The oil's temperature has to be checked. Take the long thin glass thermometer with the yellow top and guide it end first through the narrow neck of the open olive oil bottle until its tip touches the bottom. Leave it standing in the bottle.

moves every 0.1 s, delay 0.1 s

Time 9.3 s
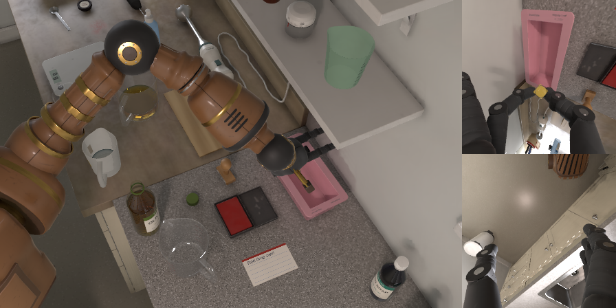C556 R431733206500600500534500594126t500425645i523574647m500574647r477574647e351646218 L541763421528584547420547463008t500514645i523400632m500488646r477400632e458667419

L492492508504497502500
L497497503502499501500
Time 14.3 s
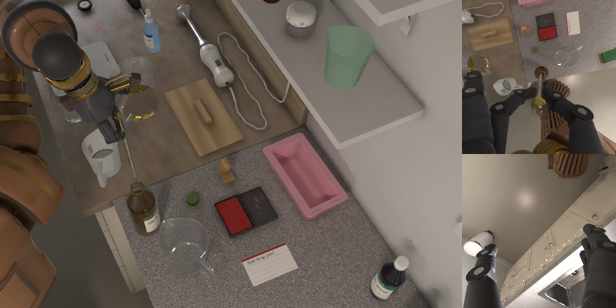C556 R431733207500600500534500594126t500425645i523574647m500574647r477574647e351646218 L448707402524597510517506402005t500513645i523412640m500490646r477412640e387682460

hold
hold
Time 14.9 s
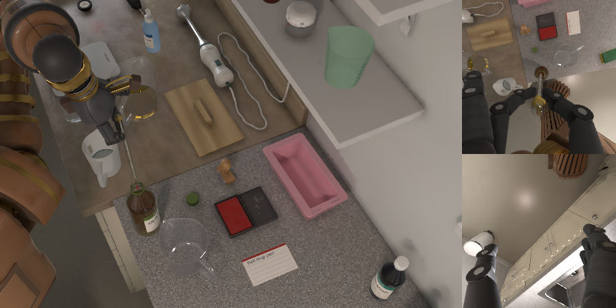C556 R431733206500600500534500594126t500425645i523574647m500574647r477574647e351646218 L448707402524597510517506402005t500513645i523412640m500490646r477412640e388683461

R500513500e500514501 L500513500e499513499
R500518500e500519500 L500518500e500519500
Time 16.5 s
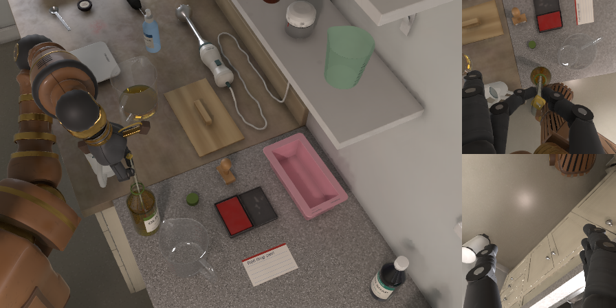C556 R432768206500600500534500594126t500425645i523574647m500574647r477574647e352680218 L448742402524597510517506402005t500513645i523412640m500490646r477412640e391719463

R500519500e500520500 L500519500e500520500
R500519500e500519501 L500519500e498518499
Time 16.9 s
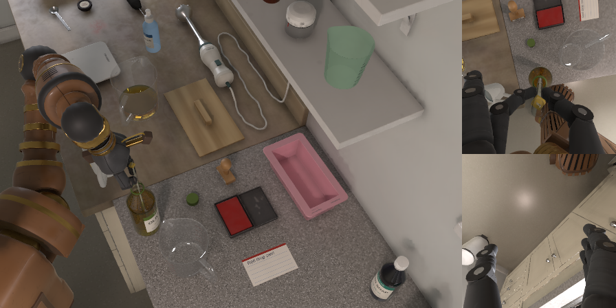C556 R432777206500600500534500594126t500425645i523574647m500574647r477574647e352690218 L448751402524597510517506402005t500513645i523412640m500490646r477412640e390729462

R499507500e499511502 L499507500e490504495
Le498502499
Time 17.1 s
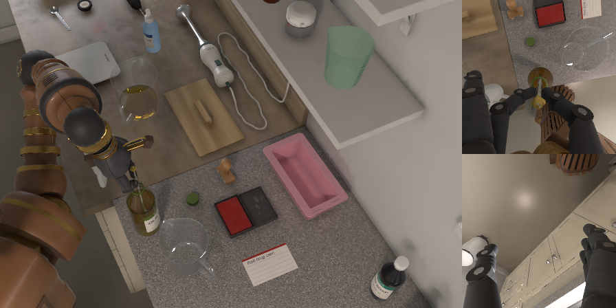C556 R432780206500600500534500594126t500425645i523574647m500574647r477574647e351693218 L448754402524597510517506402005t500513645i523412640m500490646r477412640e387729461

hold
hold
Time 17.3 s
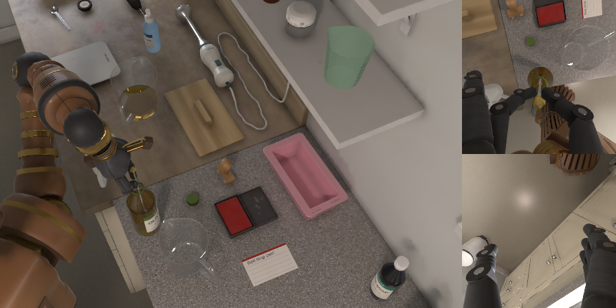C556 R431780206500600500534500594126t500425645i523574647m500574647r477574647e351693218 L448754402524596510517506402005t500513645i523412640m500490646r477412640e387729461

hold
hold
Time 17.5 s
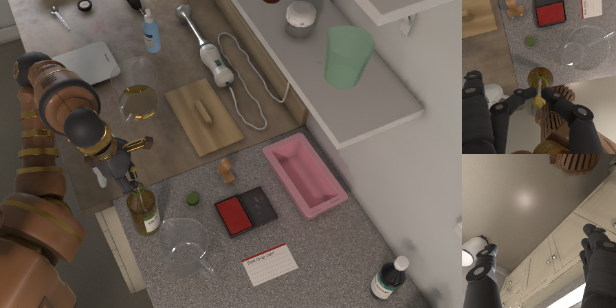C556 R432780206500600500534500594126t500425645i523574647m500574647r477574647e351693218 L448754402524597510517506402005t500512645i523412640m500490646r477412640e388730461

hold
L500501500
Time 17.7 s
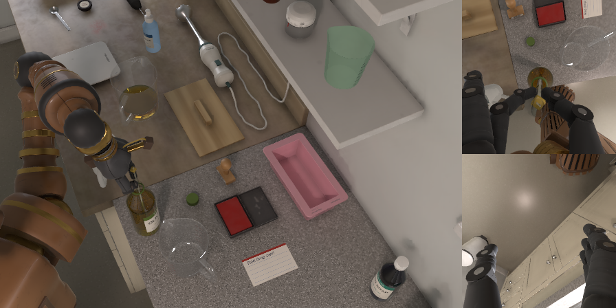C556 R431780206500600500534500594126t500425645i523574647m500574647r477574647e351693218 L448754402524597510517506402005t500512645i523412640m500490646r477412640e388730461

hold
hold
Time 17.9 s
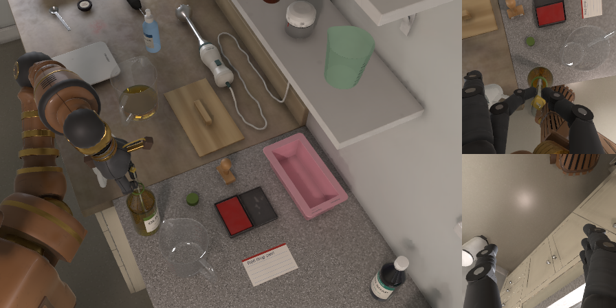C556 R431780206500600500534500594126t500425645i523574647m500574647r477574647e351693218 L448754402524597510517506402005t500512645i523412640m500490646r477412640e388730461

L500501500t500492497m500512495
Lt500490496m500514494
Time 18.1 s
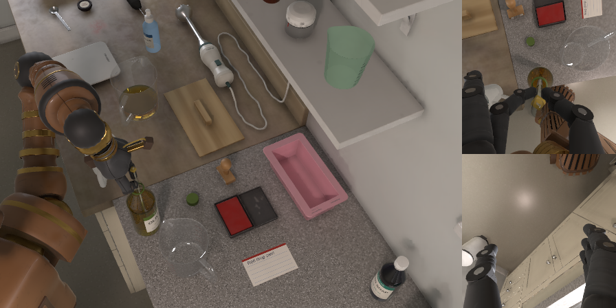C556 R431780206500600500534500594126t500425645i523574647m500574647r477574647e351693218 L448754402524597510517506402005t500512645i523412640m500490646r477412640e388730461

Lt500492497m500512495
Lt500498499m500504499
L500500501t500501500m500499500
L501500501t500503500m500498500
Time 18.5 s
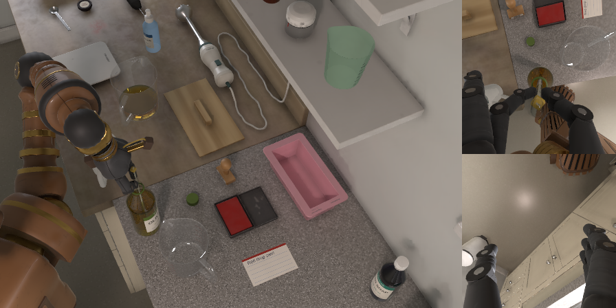C556 R431780206500600500534500594126t500425645i523574647m500574647r477574647e351693218 L448754402524597510517506402006t500512645i523412640m500489646r477412640e388730461

L501500500t500504500m500497500
L501499500t500505500m500496500
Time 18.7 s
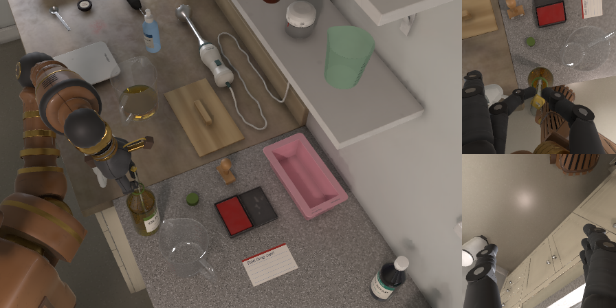C556 R431780206500600500534500594126t500425645i523574647m500574647r477574647e351693218 L448754402524597510517506402009t500514645i523412640m500488646r477412640e389730462

L501498500t500512500i500493495m500488500r500493495
Lt500516500m500484500
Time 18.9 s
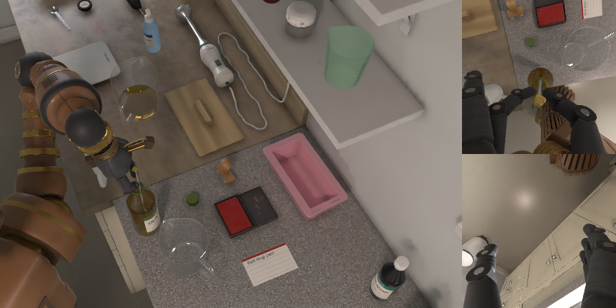C556 R432780206500600500534500594126t500425645i523574647m500574647r477574647e351693218 L448754402524597510517506402014t500517645i523411640m500485646r477411640e388730461

L501498500m500486500
L506494501i500495496r500495496
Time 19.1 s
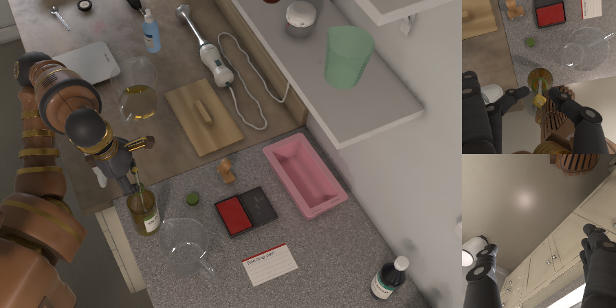C556 R431780206500600500534500594126t500425645i523574647m500574647r477574647e351693218 L449753402524597510517506402037t500528645i523406636m500473647r477406636e388729461

L511489502i500495496r500495496
L516483503
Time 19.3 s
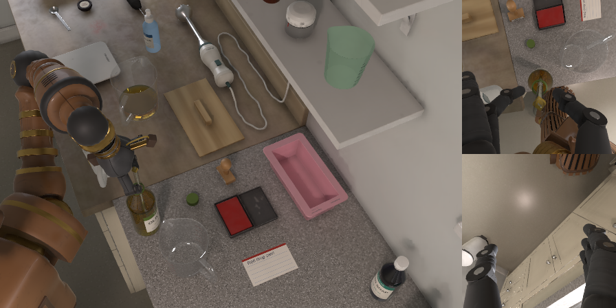C556 R431780206500600500534500594126t500425645i523574647m500574647r477574647e351693218 L451751403524597510517506402044t500531645i523404635m500470647r477404635e386725459

L520479504i500496497r500496497
L524476504i500496496r500496496
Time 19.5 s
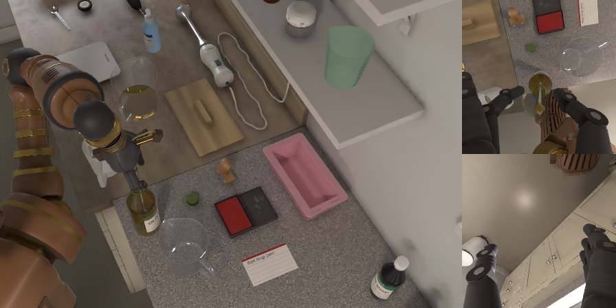C556 R431780206500600500534500594126t500425645i523574647m500574647r477574647e351693218 L455747404524597510517506402044t500532645i523401633m500470647r477401633e384719455

L525474504i500496496r500496496
L523476504
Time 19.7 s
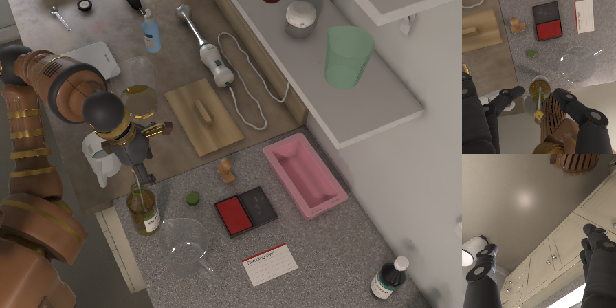C556 R431780206500600500534500594126t500425645i523574647m500574647r477574647e351693218 L460742404523597510517506402045t500532645i523401632m500470647r477401632e384715452

L521479504
L517482503
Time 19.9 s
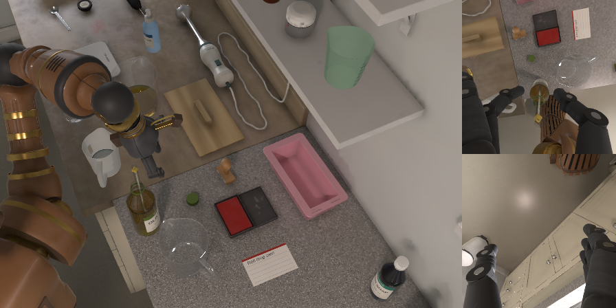C556 R431780206500600500534500594126t500425645i523574647m500574647r477574647e351693218 L466736405523597510517506402045t500532645i523401633m500470647r477401633e385707445

L513486502
L507492502
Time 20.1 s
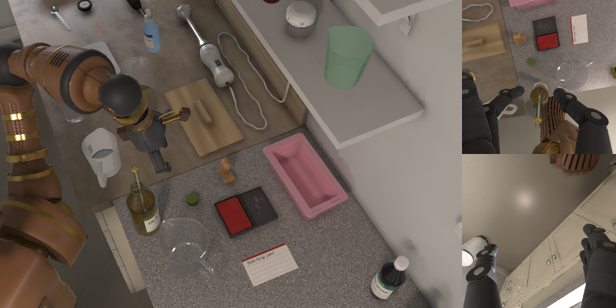C556 R432780206500600500534500594126t500425645i523574647m500574647r477574647e351693218 L468733406524597510517506402045t500532645i523401633m500470647r477401633e385705443

L502498501
hold
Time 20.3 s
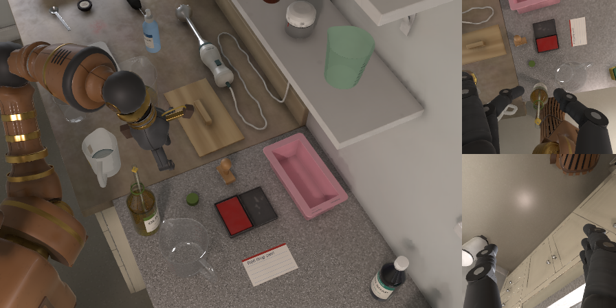C556 R432780206500600500534500594126t500425645i523574647m500574647r477574647e351693218 L470732406524597510517506402045t500532645i523401633m500470647r477401633e386703442

hold
hold
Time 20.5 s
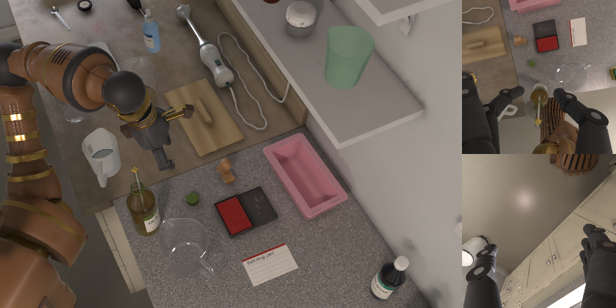C556 R431780206500600500534500594126t500425645i523574647m500574647r477574647e351693218 L470732406524597510517506402045t500532645i523401633m500470647r477401633e386703442

hold
hold
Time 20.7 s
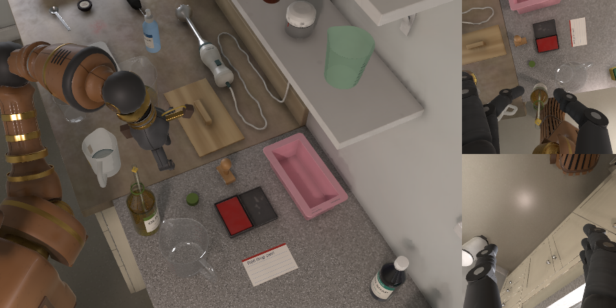C556 R431780206500600500534500594126t500425645i523574647m500574647r477574647e351693218 L470732406524597510517506402045t500532645i523401633m500470647r477401633e386703442

hold
hold
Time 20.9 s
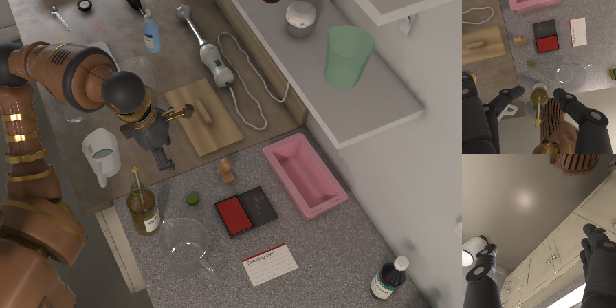C556 R431780206500600500534500594126t500425645i523574647m500574647r477574647e351693218 L470732406524597510517506402045t500532645i523401633m500470647r477401633e386703442

hold
hold
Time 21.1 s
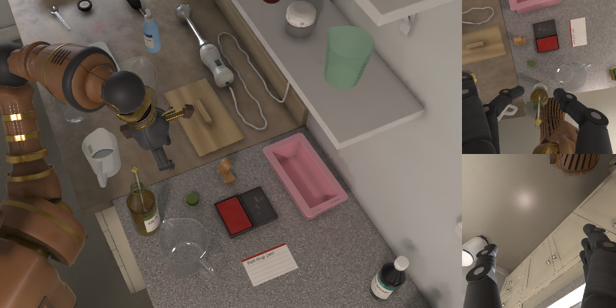C556 R431780206500600500534500594126t500425645i523574647m500574647r477574647e351693218 L470732406524597510517506402045t500532645i523401633m500470647r477401633e386703442

done
